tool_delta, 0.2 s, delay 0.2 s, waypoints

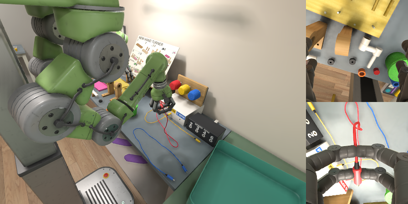R 85 436 569, 22 97 8, -93 23 -27, 0, tips 19 -5 129, 18 4 129, -18 11 128, -18 -11 128. L -190 448 966, 0 100 0, 88 0 -47, 126, tips 18 74 147, 18 -74 147, -18 -74 147, -18 74 147. Base. Camera 635, 4 56 83, 100 -7 0

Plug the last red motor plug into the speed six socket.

R584454519511510530500t500518485i500472476m500473479r500528479 L501500500500500500500 B500500500
